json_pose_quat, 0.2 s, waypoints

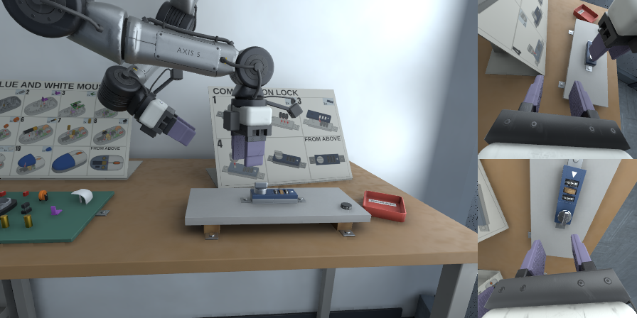R 205 62 130, 0 0 -100, 85 -53 0, 46. L 41 63 156, 61 55 -57, 67 -74 0, 46. Base. Camera 481 -420 275, -50 82 -26, 85 53 3
{"right": {"position": [0.205, 0.062, 0.130], "rotation": [0.001, 0.874, 0.486, 0.001], "gripper": 0.046}, "left": {"position": [0.041, 0.063, 0.156], "rotation": [0.167, -0.828, -0.317, -0.431], "gripper": 0.046}, "base": [0.000, 0.000, 0.000]}

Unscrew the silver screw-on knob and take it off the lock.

{"right": {"position": [0.203, 0.062, 0.130], "rotation": [0.002, 0.874, 0.486, 0.001]}, "left": {"position": [0.039, 0.063, 0.156], "rotation": [0.167, -0.828, -0.318, -0.431]}, "base": [0.022, 0.017, -0.050]}
